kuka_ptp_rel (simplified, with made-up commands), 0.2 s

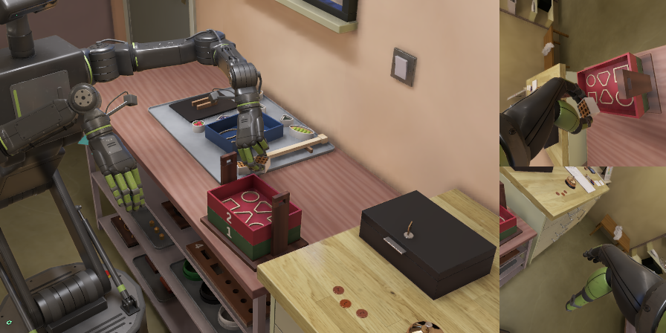R joints 93 18 -71 89 -123 96 -117, 560 -29 274, 0 0 -100, 100 0 0, 96, tips 15 -12 123, 21 106 124, 4 106 125, -13 107 122, -28 104 102. L joints 100 62 -93 87 92 -62 -44, 573 366 205, 27 38 -89, -51 84 20, 33, tips 15 -23 124, 23 -71 126, 6 -72 125, -10 -43 56, -22 -42 51. Torso joints 369. Base. Camera 1657 -608 1108, -64 55 -54, 65 76 0

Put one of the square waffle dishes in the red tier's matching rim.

L: PTP_REL {A1 -3.27, A2 -3.91, A3 1.51, A4 -7.72, A5 5.36, A6 0.98, A7 -13.43}
L: GRIP(18.3)
